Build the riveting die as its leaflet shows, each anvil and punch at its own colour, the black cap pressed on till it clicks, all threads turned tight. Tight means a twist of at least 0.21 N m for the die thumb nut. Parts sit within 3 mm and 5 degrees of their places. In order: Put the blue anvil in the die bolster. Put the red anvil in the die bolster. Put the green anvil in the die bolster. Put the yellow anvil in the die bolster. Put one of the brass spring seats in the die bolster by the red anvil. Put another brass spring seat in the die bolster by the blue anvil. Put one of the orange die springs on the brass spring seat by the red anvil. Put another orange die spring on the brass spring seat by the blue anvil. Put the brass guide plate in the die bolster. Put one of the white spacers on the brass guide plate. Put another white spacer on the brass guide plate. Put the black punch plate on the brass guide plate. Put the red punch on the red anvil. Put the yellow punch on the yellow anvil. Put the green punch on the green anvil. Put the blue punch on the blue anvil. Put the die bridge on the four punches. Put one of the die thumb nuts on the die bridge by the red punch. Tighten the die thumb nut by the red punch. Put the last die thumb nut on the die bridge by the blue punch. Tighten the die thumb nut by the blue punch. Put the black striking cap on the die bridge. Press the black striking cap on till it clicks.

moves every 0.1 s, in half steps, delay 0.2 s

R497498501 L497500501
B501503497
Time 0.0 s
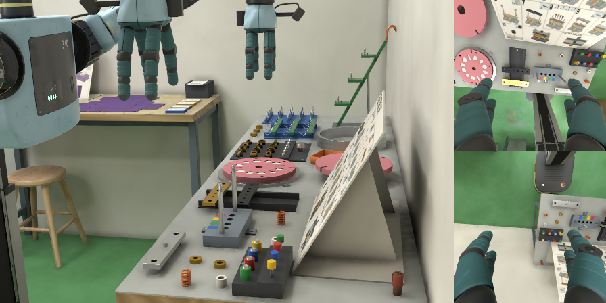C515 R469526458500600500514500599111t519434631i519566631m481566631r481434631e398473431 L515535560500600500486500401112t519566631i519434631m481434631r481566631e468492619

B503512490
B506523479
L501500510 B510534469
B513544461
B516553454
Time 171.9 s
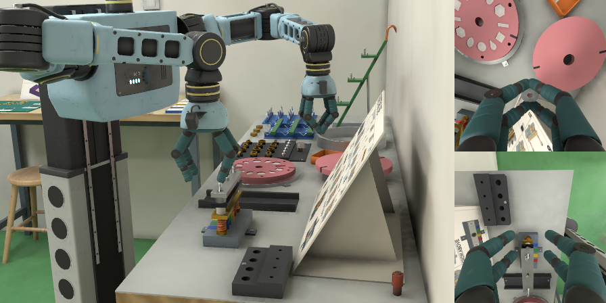C515 R486575508500600500403500522044t519469631i519530631m481530631r481470631e418510474 L549578605501600500598499518000t519503630i519494630m481497629r481503629e530515679

L377488382499470502500
L378492380499470502500
L378494380498470503500
L376498379498472503500e517468345
L377500382496472502500e500464341
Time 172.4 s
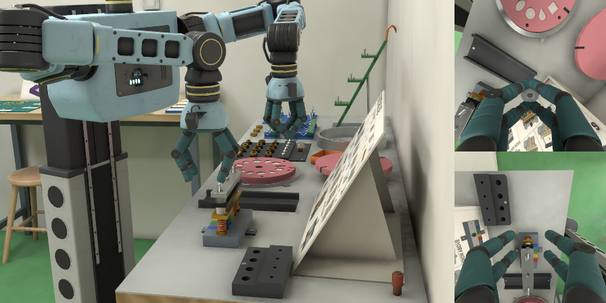C515 R486574508500600500403500522044t519469631i519530631m481530631r481470631e418510474 L526575581501600501593498538000t519503630i519494630m481497629r481503629e539508655

L382502385496474502500e486470344
L393506397496476502500
L406508413499478502500
L433512438499484502500
L456516461
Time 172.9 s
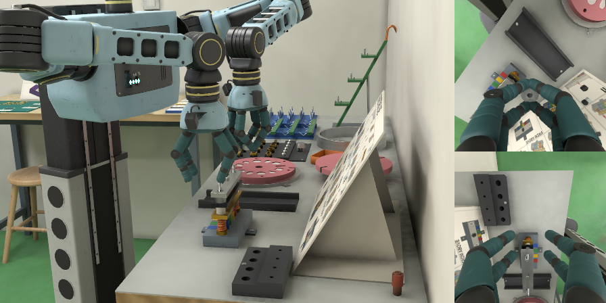C515 R486575507500600500403500522044t519469631i519530631m481530631r481470631e418510474 L504576559501600501584499553000t519503630i519494630m481497629r481503629e537502625

L476514482
L488510492496498502500
hold
hold
hold
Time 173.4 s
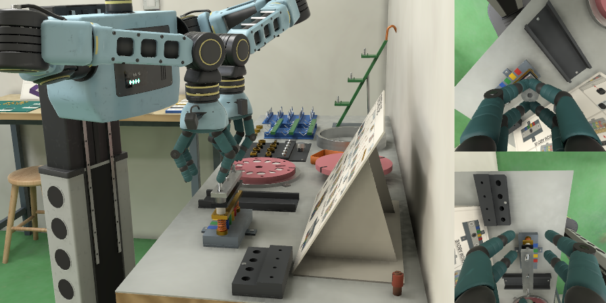C515 R486575507500600500403500522044t519469631i519530631m481530631r481470631e418510474 L499578553500600500582500557000t519503630i519494630m481497629r481503629e535503617

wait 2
L499500504
L500500507
hold
L499500504
hold
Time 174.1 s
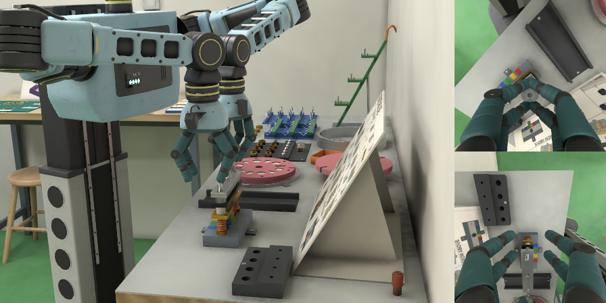C515 R486575507500600500403500522044t519469631i519530631m481530631r481470631e418510474 L499579554500600500582500557000t519503630i519494630m481497629r481503629e535503618

hold
L499504502
L499508504
L499512504
L499514504
L499516502
L499518502
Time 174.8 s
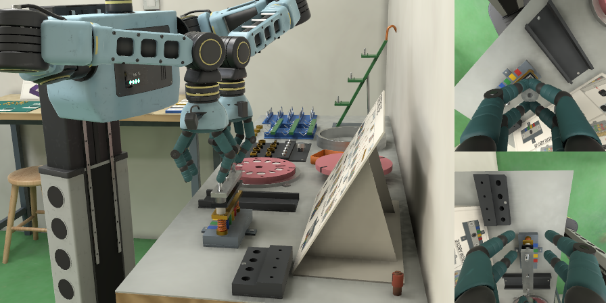C515 R486575507500600500403500522044t519469631i519530631m481530631r481470631e418510474 L499580554500600500582500557000t519503630i519494630m481497629r481503629e536504618

L499518502
L499518502
hold
L499504504
hold
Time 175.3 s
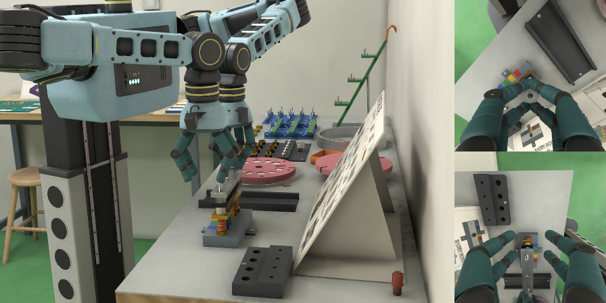C515 R486575507500600500403500522044t519469631i519530631m481530631r481470631e418510474 L499584554500600500582500557000t519503630i519494630m481497629r481503629e536506617

hold
hold
L498498503500522500500
R499498504 L498498503500550500500
L498498503500590500500
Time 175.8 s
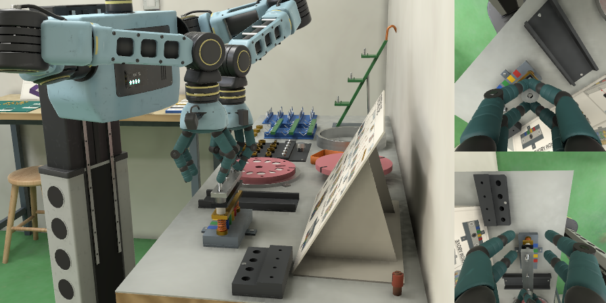C515 R486575507500600500403500522044t519469631i519530631m481530631r481470631e418510474 L499584554500600500583500555000t519503630i519494630m481497629r481503629e536506617

L499500504500620500500
L499500504500642500500
L499500504500650500500
L499498504500654500500e501510498
L499498504498656499500
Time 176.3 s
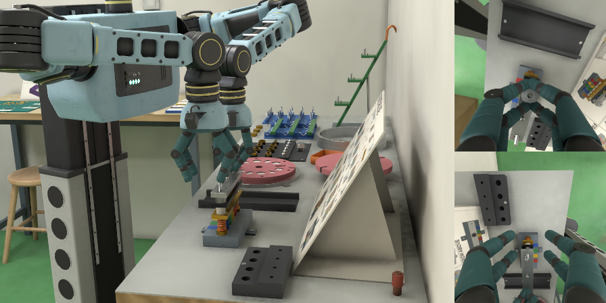C515 R486574507500600500403500522044t519469631i519530631m481530631r481470631e418510474 L499584554500600500598500480000t519503630i519494630m481497629r481504629e536508617

L499500502498656499500
L499500502498656499500
L499500502500654500500
L501498503500654500500
L501498503500654500500e500502500
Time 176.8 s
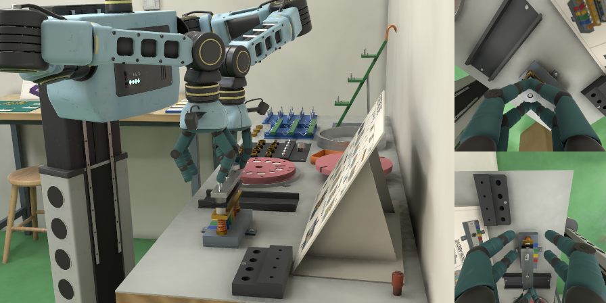C515 R486574508500600500403500522044t519469631i519530631m481530631r481470631e418510474 L499584554500600500529500404000t519502630i519494630m481498629r481504630e537511617

L499498502500654500500
L499498502500654500500
L499498502500654500500
L499498502499656502500
L498498503499656502500
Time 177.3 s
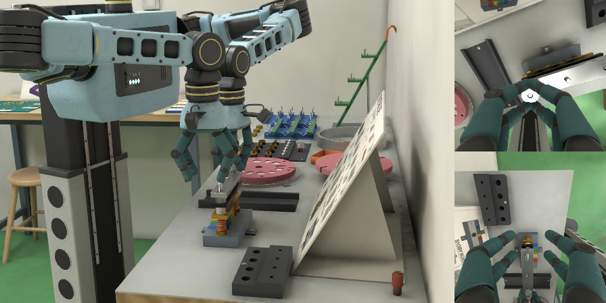C515 R486574508500600500403500522044t519469631i519530631m481530631r481470631e418510474 L499584554500600500430501429000t519502630i519494630m481498629r481504630e537512617

L498498503500656500500
L498498503500654500500
L498498503500654500500e500502500
L498498503500654500500
L498498503500654500500
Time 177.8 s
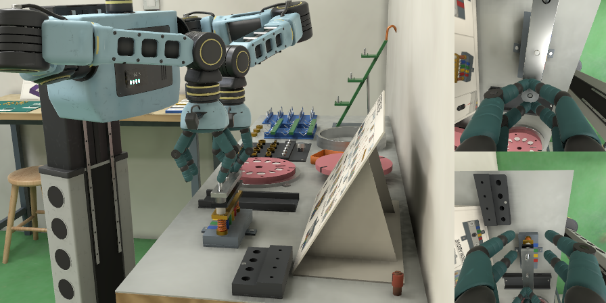C515 R486575508500600500403500522044t519469631i519530631m481530631r481470631e418510474 L499584554500600500404500529000t519502630i519494630m481497629r481504630e538514618

L498498503500656500500
L498498503500656500500
L498498503501656498500
L498498503501654498500
L498498503501646498500
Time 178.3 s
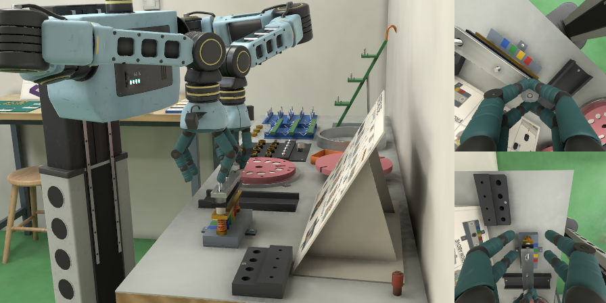C515 R486575508500600500403500522044t519469631i519530631m481530631r481470631e418510474 L499584554500600499480501598000t519502630i519494630m481497629r481504630e538515618

L498498503501606498500
L498498503500560500500
hold
L498498503500508500500
hold
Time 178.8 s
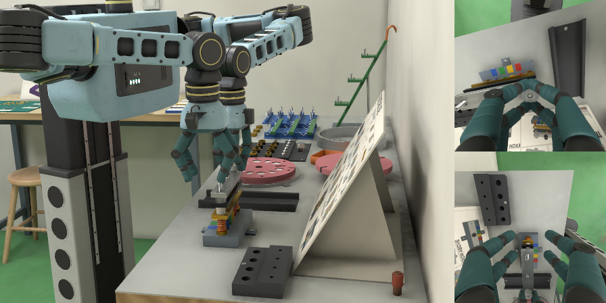C515 R486575508500600500403500522044t519469631i519530631m481530631r481470631e418510474 L499584554500600500546500589000t519502630i519494630m481497629r481504630e538516618

hold
hold
L498498503500490500500i500507497m500504498r500494497e498490499
L498498503500474500500t499503500i500501499m500498500r500501499e496490495
L498498503500436500500t499510501i500494501m500491502r500508501
L498498503500396500500t499512501i500492501m500489502r500511501
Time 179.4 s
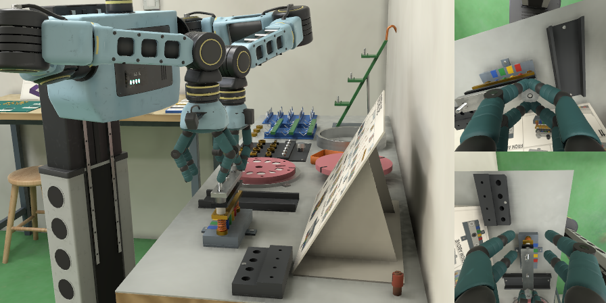C515 R486575508500600500403500522044t519469631i519530631m481530631r481470631e418510474 L499584554500600500545500589000t519502630i519494630m481497629r481504630e538515618

L498498503500368500500t499511501i500491501m500489502r500511502
L498498503500354500500t500506501i500492501m500491501r500509502
L499500502500350500500t500501500i500497500m500496500r500504500
L501500503500350500500m500500499r500501500
L501500503500350500500t500499500i500501500m500502500r500498500
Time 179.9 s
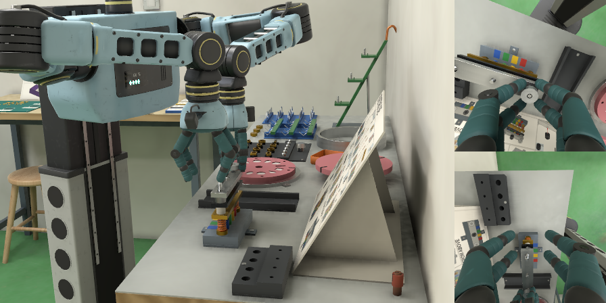C515 R486574508500600500403500522044t519469631i519530631m481530631r481470631e418510474 L499584554500600500471500596015t518516631i519485631m481484631r481516631e538514618

L501498503500350500500i500501500r500498500e498490499
L499498502500350500500
L499498502498350499500
L499500502500350500500
L499500502500348500500
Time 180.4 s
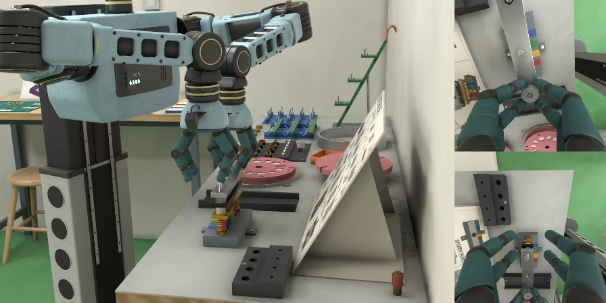C515 R486574508500600500403500522044t519469631i519530631m481530631r481470631e418510474 L499584554500600500403500522013t518515631i519485631m481485631r481515631e537513618

L499500502500348500500
L498498503501350498500
L498498503501350498500e498486499
L498498503500350500500
L501500503498350499500
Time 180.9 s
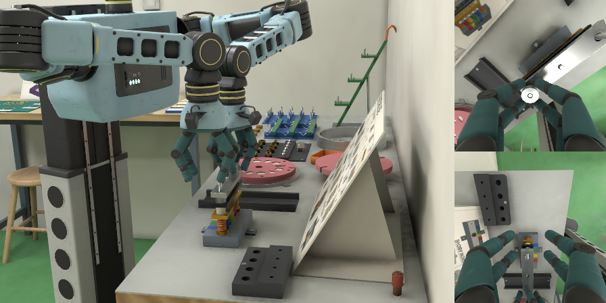C515 R486574508500600500403500522044t519469631i519530631m481530631r481470631e418510474 L499584554500600500432500427013t518515631i519485631m481486631r481515631e537512618

L501500503498350499500
L501500503500348500500
L499500502500348500500
L499498502500350500500e496490495
L499498502500350500500
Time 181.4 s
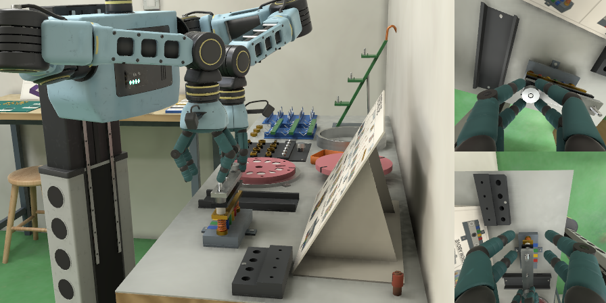C515 R486574508500600500403500522044t519469631i519530631m481530631r481470631e418510474 L499584554500600500530500405013t518515631i519485631m481486631r481515631e537510618

L499498502500350500500
L499500502500350500500
L499500502500350500500e497486498
L499500502500348500500
L499498502500348500500
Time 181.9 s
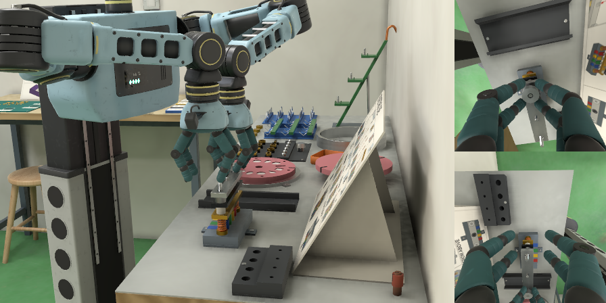C515 R486574508500600500403500522044t519469631i519530631m481530631r481470631e418510474 L499584554500600500598500478013t518515631i519485631m481486631r481515631e536508617

L499498502500356500500
L499498504500396500500
L499500504
hold
hold
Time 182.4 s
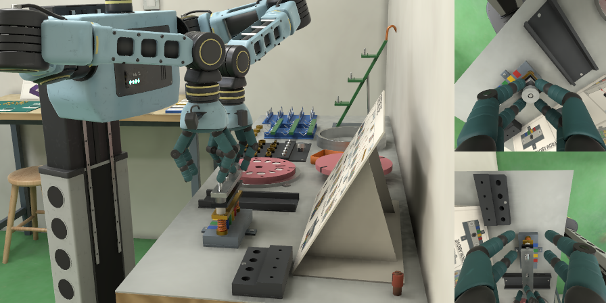C515 R486574508500600500403500522044t519469631i519530631m481530631r481470631e418510474 L499584554500600501576500565013t518515631i519485631m481486631r481515631e536506616

hold
hold
Lt500495500i500505500m500506500r500495500
hold
L499500502500502500500t500495500i500505500m500506500r500495500
L499500502500504500500t500495500i500505500m500501500r500495500
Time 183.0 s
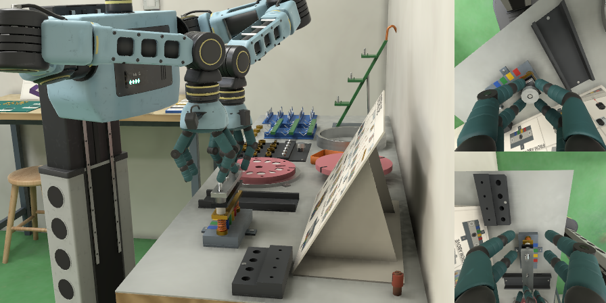C515 R486574508500600500403500522044t519469631i519530631m481530631r481470631e418510474 L499584554500600501572500569009t518512631i519487631m481488631r481513631e536506617

L499500502500508500500t500495500i500505500r500499500
L499498502500512500500t500499500i500505500m500500499
L499498502499528502500t500498499i500504498m500506498r500495498
L499500502500550500500t500495497i500508496m500511496r500489496
L499500502500586500500i500506496m500509496r500490496
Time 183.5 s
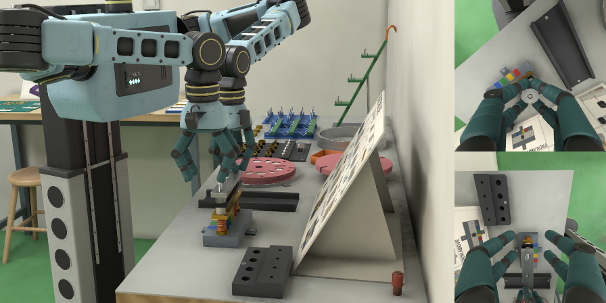C515 R486574508500600500403500522044t519469631i519530631m481530631r481470631e418510474 L499584554500600501575499566000t518508632i519492632m481490632r481511632e536506616

L498500503500620500500i500506497m500508497
L499498504499642502500t500495498i500507497m500508497r500492497e504510505
L499498504499652502500t500495498i500509496m500509496r500491496
L499498504500656500500t500494498m500509496
L498498503498658499500m500509496
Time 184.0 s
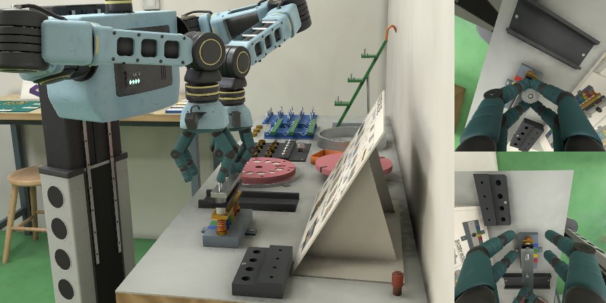C515 R486575508500600500403500522044t519469631i519530631m481530631r481470631e418510474 L499584554500600500600500502000t519506630i519493630m481494630r481507631e536508617

L498498503498658499500
L501498503500658500500m500508496r500492496
L501498503500658500500r500492496e502506501
L501498503500658500500i500509496r500491496
L499498502500658500500t499496498
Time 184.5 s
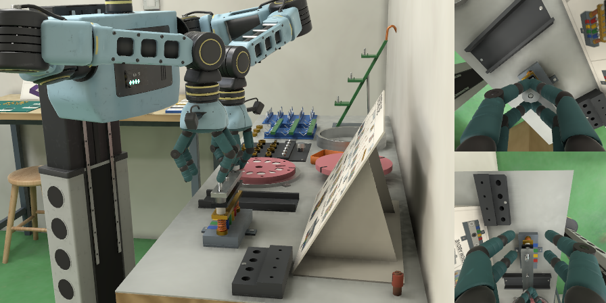C515 R486574508500600500403500522044t519469631i519530631m481530631r481470631e418510474 L499584554500600500547500412000t519504630i519495630m481497629r481505630e537511617

L499498502500658500500
L499498502500658500500
L498498503499658502500e502504504
L498498503499658502500
L498498503499658502500
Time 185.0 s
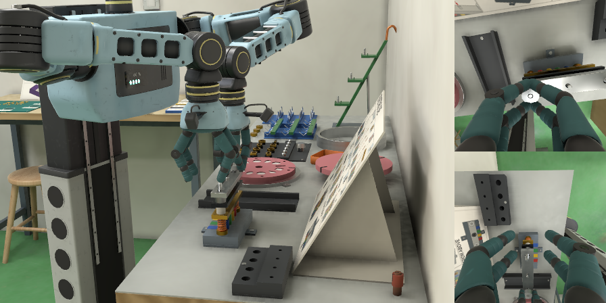C515 R486574508500600500403500522044t519469631i519530631m481530631r481470631e418510474 L499584554500600501443501418000t519503630i519495630m481497629r481505630e537512617

L498498503500658500500
L498498503500658500500
L498498503500658500500
L498498503500658500500
L498498503500658500500e500500500
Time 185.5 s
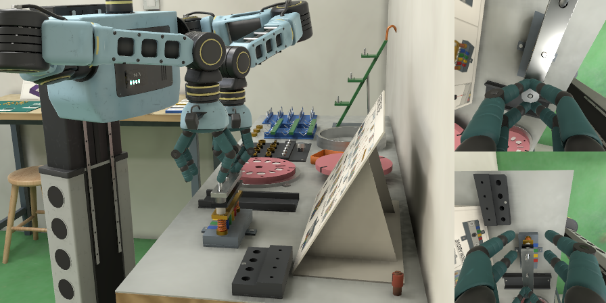C515 R486574508500600500403500522044t519469631i519530631m481530631r481470631e418510474 L499585554500600500401500514000t519503630i519495630m481497629r481504630e537514618

L498498503500658500500
L498498503500658500500
L498498503500658500500
L498498503500658500500
L498498503500650500500
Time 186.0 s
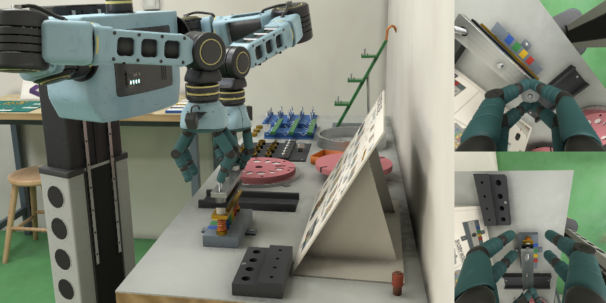C515 R486574508500600500403500522044t519469631i519530631m481530631r481470631e418510474 L499585554500600500467500594000t519503630i519495630m481497630r481504630e538514618

L498498503500610500500
L498498503500564500500
hold
hold
hold
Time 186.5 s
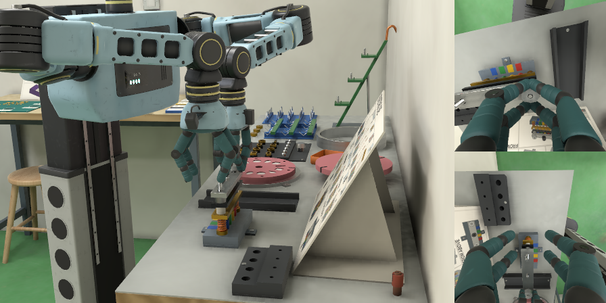C515 R486575508500600500403500522044t519469631i519530631m481530631r481470631e418510474 L499585554500600500545500589000t519503630i519495630m481497630r481504630e538516618

hold
hold
L498498503500488500500t500498499i500507497m500506497r500494497
L498496503500472500500t500503500i500500499m500499499r500500499
L498496503500434500500t499509501i500493501m500492501r500508501
L499498504500396500500t499510501i500490501m500490501r500510501e498490499
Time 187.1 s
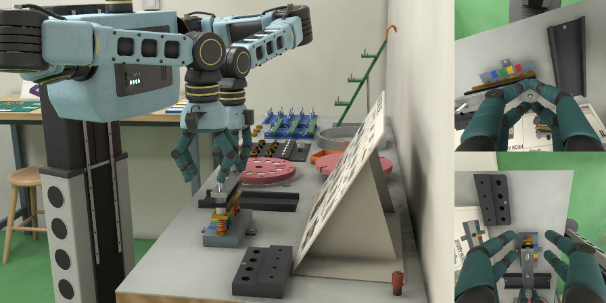C515 R486574508500600500403500522044t519469631i519530631m481530631r481470631e418510474 L499585554500600500545500589000t519504630i519495630m481497630r481504630e538516618

L499498504500368500500t499509501i500490501m500490501r500511501
L498498503500356500500i500491501m500492501r500509501
L499498502500352500500t500501501i500496501m500497501r500504501
L499500502500350500500t500499500i500500501r500500501
L501500503500348500500i500502500m500501500r500498500
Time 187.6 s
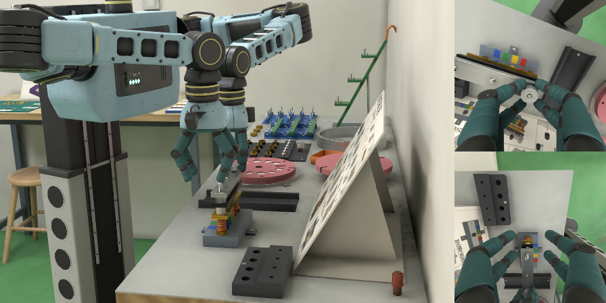C515 R486574508500600500403500522044t519469631i519530631m481530631r481470631e418510474 L499584554500600500471500596015t518515631i519484631m481485631r481516631e538514618

L501500503500348500500e498492499
L499498502500350500500
L499498502498350499500
L499498502498350499500
L499500504500350500500
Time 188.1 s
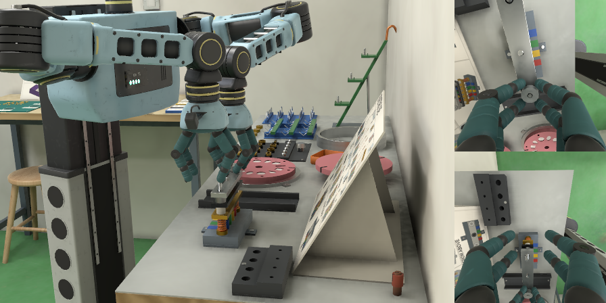C515 R486574508500600500403500522044t519469631i519530631m481530631r481470631e418510474 L499584554500600500402500522013t518514631i519485631m481485631r481515631e537513618

L499500504500348500500
L499500502500348500500
L499498502500350500500e496490495
L499498502500350500500
L499498502500350500500
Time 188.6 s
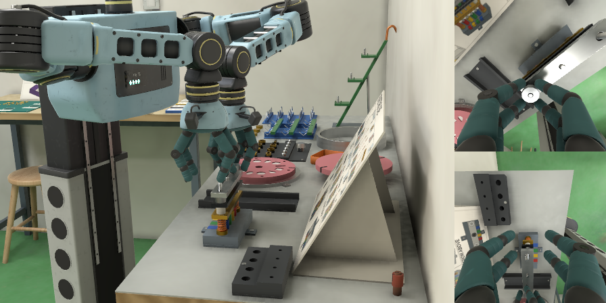C515 R486574508500600500403500522044t519469631i519530631m481530631r481470631e418510474 L499584554500600500433500426013t518514631i519485631m481485631r481515631e537512618

L499500502500350500500
L499500502500350500500
L501500503500348500500
L499500504501348498500e498488499
L498498503501348498500
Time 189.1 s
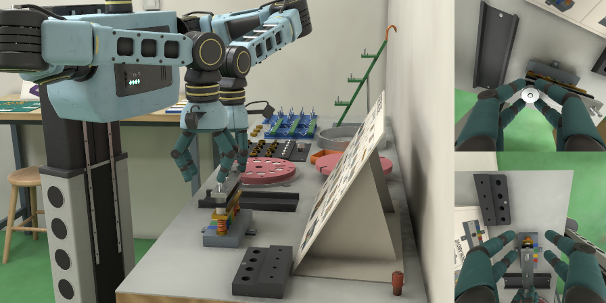C515 R486574508500600500403500522044t519469631i519530631m481530631r481470631e418510474 L499584554500600500530500405013t518514631i519485631m481485631r481515631e537511618

L498498503500350500500
L499498502500350500500
L499500502500350500500
L499500502500350500500e497488498
L499500502500350500500
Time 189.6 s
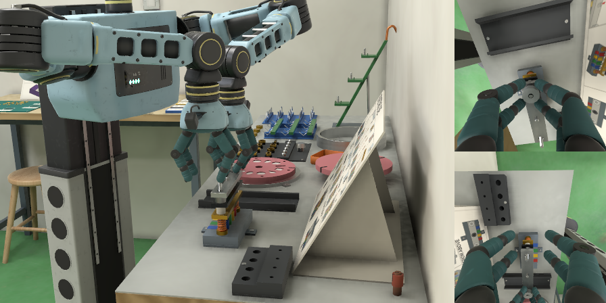C515 R486574508500600500403500522044t519469631i519530631m481530631r481470631e418510474 L499584554500600500598500479013t518514631i519485631m481485631r481515631e536509617

L499498502500358500500
L499498502500396500500
L501498503500440500500
L501500503
hold
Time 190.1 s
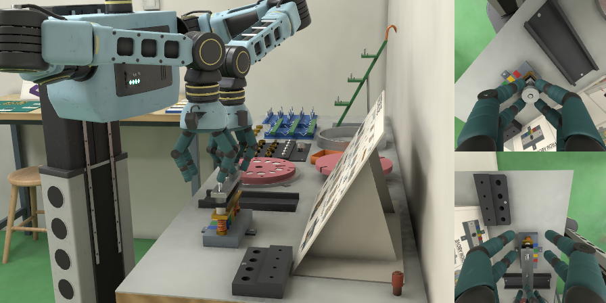C515 R486574508500600500403500522044t519469631i519530631m481530631r481470631e418510474 L499584554500600500576500565013t518514631i519485631m481485631r481515631e536506617

hold
hold
Lt500495500i500505500m500505500r500495500
L498500503500502500500
L498500503500504500500t500495500i500505500m500505500r500495500
L498500503500506500500t500495500i500505500m500505500r500495500
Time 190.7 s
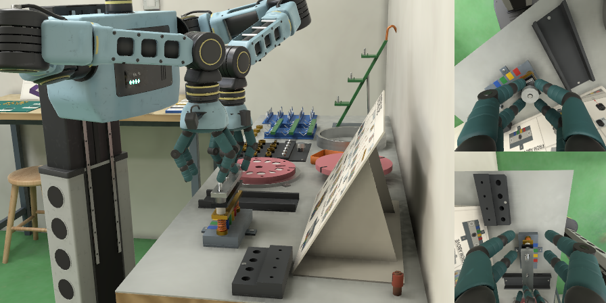C515 R486574508500600500403500522044t519469631i519530631m481530631r481470631e418510474 L499584554500600500571500570008t518512631i519487631m481487631r481513631e536506617

L499498502500508500500t500495500i500505500m500501500r500499500
L499498502500512500500t500499499i500502499m500502499r500498499
L499500502500528500500t500497498i500506497m500507497r500493497
L499500502498550499500t500496497i500507496m500509496r500491496
L499498502500586500500
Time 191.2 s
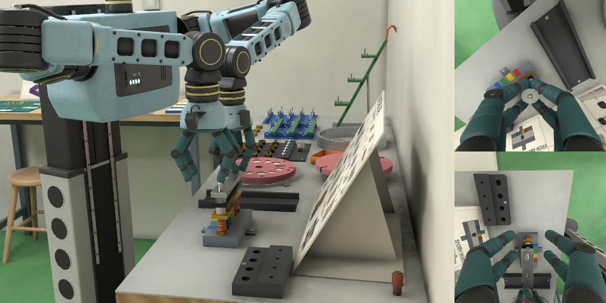C515 R486574508500600500403500522044t519469631i519530631m481530631r481470631e418510474 L499584554500600501575500566000t518508631i519492631m481490631r481510632e536507617

L499498502500620500500t500496498i500506497m500507497r500492497e502506501
L498498503500642500500t500496498i500507497m500507497r500493497
L498498503500652500500t500495498i500508496m500508496r500492496
L498498503500656500500i500509496r500491496
L501498503500658500500
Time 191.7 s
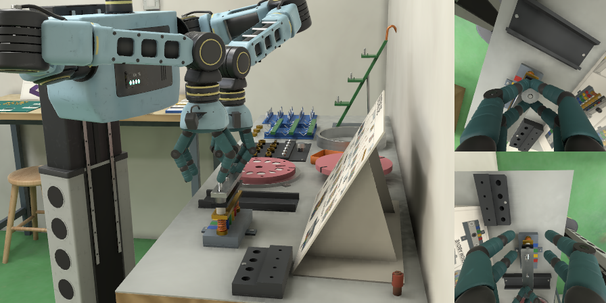C515 R486574508500600500403500522044t519469631i519530631m481530631r481470631e418510474 L499585554500600500600500502000t519506630i519494630m481494630r481507630e536508617

L501498503500660500500
L499498502500658500500e503508502
L498498503500658500500
L498498503500658500500
L498498503500658500500
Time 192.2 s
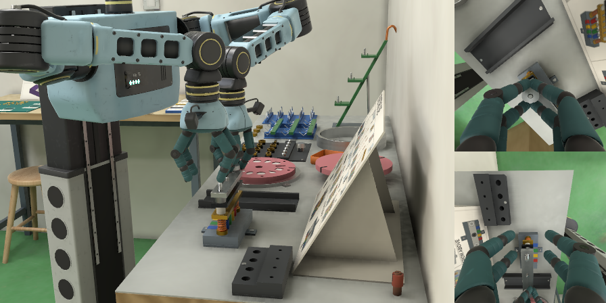C515 R486574508500600500403500522044t519469631i519530631m481530631r481470631e418510474 L499585554500600500547500412000t519506630i519494630m481494630r481507630e537511617

L499498502499658502500r500493497
L499498502499658502500e502504504
L499498502499658502500
L499498502500660500500
L499498502500660500500
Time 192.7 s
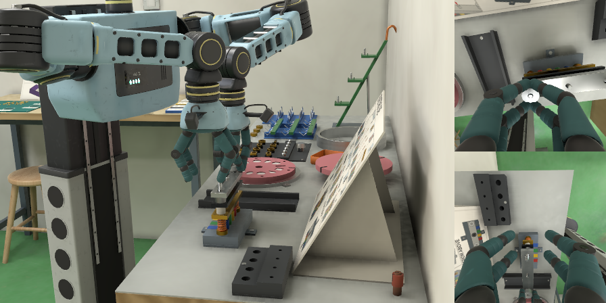C515 R486574508500600500403500522044t519469631i519530631m481530631r481470631e418510474 L499585554500600500443500418000t519506630i519494630m481496629r481504629e537512617

L498498503500658500500
L498498503500658500500
L498498503500658500500
L498496503500658500500e500502500
L498496503500658500500m500506498
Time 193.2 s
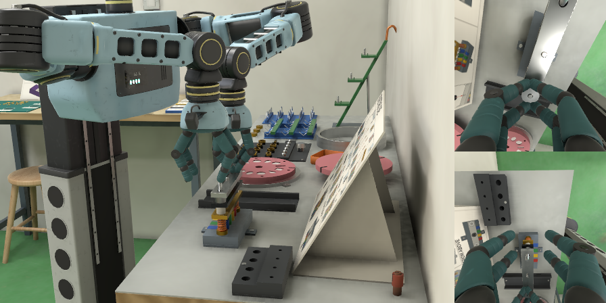C515 R486575508500600500403500522044t519469631i519530631m481530631r481470631e418510474 L499585554500600500401500514000t519504629i519495630m481496629r481504629e537514618

L498496503500658500500
L498496503500658500500
L498498503500658500500
L498498503502660501500
L498498503502652501500e500498500
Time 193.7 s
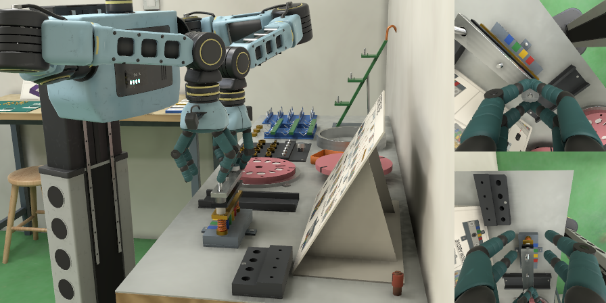C515 R486574508500600500403500522044t519469631i519530631m481530631r481470631e418510474 L499585554500600500467500595000t519504629i519495630m481496629r481504629e538515618

L498496503500610500500
L498496503500562500500
hold
hold
hold
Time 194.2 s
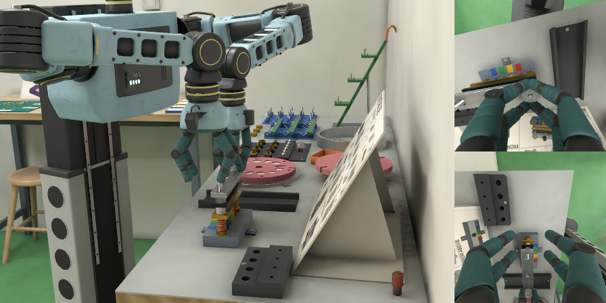C515 R486575508500600500403500522044t519469631i519530631m481530631r481470631e418510474 L499585554500600500545500589000t519504629i519495630m481496629r481504629e538515618

hold
L498496503500490500500t499498499i500506497m500504497r500495497
L498496503500474500500t499503500i500500499m500498499r500501499
L498496503500436500500t499508501i500493501m500492501r500508501
L499496504500396500500t500509502i500491502m500490502r500510502
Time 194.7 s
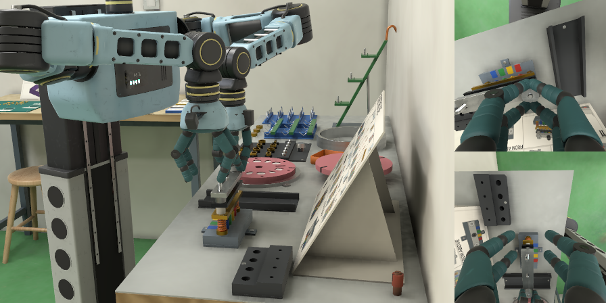C515 R486574508500600500403500522044t519469631i519530631m481530631r481470631e418510474 L499585554500600500545500589000t519504629i519495630m481496629r481504629e538515618

L499496504500366500500t500509502i500490502m500491502r500511502
L499500504500354500500t500505501i500492501m500493501r500509502
L499500502498350499500t500501500i500496500m500498501r500504501
L499500502498350499500i500499500r500500501
L499500502498350499500i500501500m500501500r500498500e498490499
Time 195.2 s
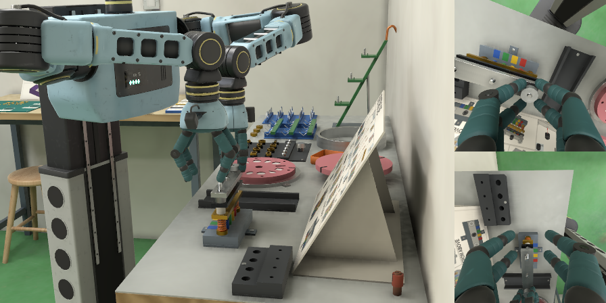C515 R486574508500600500403500522044t519469631i519530631m481530631r481470631e418510474 L499584554500600500471500596015t519516631i519485631m481485631r481516631e538515618

L499498502500350500500
L499498502500350500500
L501498503500350500500
L501500503500350500500
L501500503500348500500
